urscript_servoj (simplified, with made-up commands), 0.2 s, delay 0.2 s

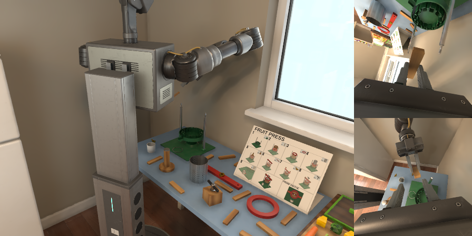R joints 109 35 -118 113 -27 15 -96, 497 -72 1201, 0 66 -75, 100 1 0, 48. L joints 84 35 -121 102 3 15 73, 508 25 1100, 3 -91 -42, 100 7 -6, 23. Torso joints 920. Base. Camera -985 -715 1667, 83 39 -40, 43 -90 1
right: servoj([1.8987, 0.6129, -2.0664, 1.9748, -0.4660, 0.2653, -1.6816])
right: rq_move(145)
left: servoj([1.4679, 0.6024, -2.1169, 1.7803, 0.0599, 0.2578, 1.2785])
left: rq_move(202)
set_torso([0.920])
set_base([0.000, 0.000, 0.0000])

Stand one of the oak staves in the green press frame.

right: servoj([1.8593, 0.5918, -2.0646, 1.9550, -0.4471, 0.2405, -1.6897])
left: servoj([1.4570, 0.6013, -2.0850, 1.7872, 0.1035, 0.3113, 1.2193])
left: rq_move(255)
set_base([0.000, 0.000, -0.0001])
